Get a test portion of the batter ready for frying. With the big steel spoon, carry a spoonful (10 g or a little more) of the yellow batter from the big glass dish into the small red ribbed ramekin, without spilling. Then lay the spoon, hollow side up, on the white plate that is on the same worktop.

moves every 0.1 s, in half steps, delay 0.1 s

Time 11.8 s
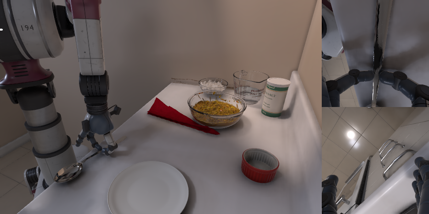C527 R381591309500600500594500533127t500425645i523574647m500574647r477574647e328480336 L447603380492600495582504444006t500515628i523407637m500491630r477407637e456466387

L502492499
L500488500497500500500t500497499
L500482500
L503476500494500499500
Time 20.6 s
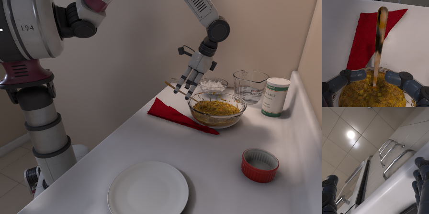C527 R381591309500600500594500533127t500425645i523574647m500574647r477574647e328480336 L525571436465592519542497591027t500524629i523397629m500479630r477400631e490461424

Lt500529517i500518513m500468517r500515510
Lt500542514i500524515m500459514r500522513
Lt500541506i500521512m500465506r500516509
Lt500527500i500514506m500480500r500507503
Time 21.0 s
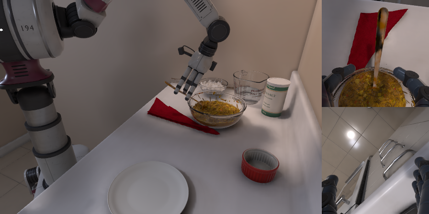C527 R381591309500600500594500533127t500425645i523574647m500574647r477574647e328480336 L525571436465592519542497591064t500540643i523408638m500458645r477411640e490461424

Lt500514498m500488499r500500499
Li500503501m500493498r500496497
Lt500502499m500496499r500495497
Le506496515
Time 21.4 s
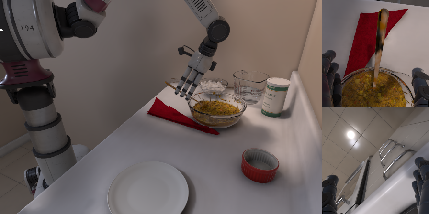C527 R381591309500600500594500533127t500425645i523574647m500574647r477574647e328480336 L525571436465592519542497591126t500574646i523426646m500428647r477428649e490461424

Le512490545
Le519488568
Le520494577
Le518498578
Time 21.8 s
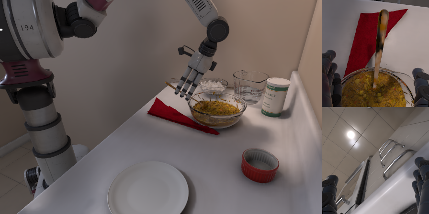C527 R381591309500600500594500533127t500425645i523574647m500574647r477574647e328480336 L525571437465592519542497591126t500575645i523426647m500426647r477428649e492459432

Lt500497500i500503500m500503500r500501498e519504575
L496498498507502500500t500489500i500511500m500511500r500509498e509504537
L493496497516506498500t500488500i500512500m500512500r500511498
L487494495522512497500t500489500i500511500m500511500
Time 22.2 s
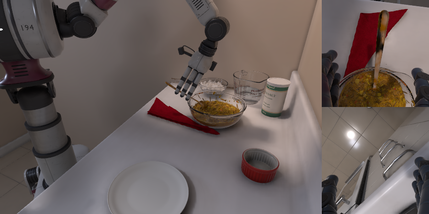C527 R381591309500600500594500533127t500425645i523574647m500574647r477574647e328480336 L525571436465591521543496590123t500572645i523431647m500430647r477432649e495459445

L481492494527514493500t500492499i500511499m500511499r500507498
L477492495529516489500t500494500i500511500m500511500r500509499
L475494493529516489500t500494500i500511500m500512500r500511500
L474496491531516488500t500494500i500512500m500512500r500512500
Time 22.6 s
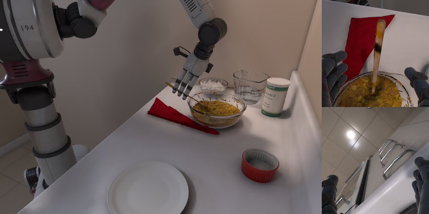C527 R381591309500600500594500533127t500425645i523574647m500574647r477574647e328480336 L522570436473587540550477583097t500560645i523446647m500445646r477443647e491457432

L474498491530516486500t500492500i500512500m500512500r500512500
L474498494530516486500t500492500i500512500m500512500r500511500
L472500495530516486500t500491500i500512500m500512500r500512500
L472500495530516486500t500490499i500512500m500512500r500512500
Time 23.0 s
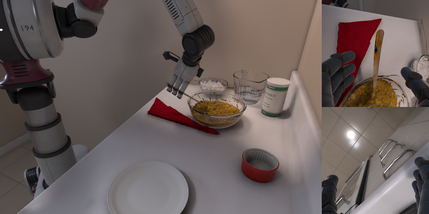C527 R381591309500600500594500533127t500425645i523574647m500574647r477574647e328480336 L516569435487578561556455570076t500553645i523459647m500459647r477457647e481458414

L472502495531516488500t500490500i500511500m500511500r500512500
L473502497531516488500t500490500i500505500m500505500r500510500
L474504499530514486500t500489500i500505500m500505500r500505500
L474504499530514486500t500488500r500504500
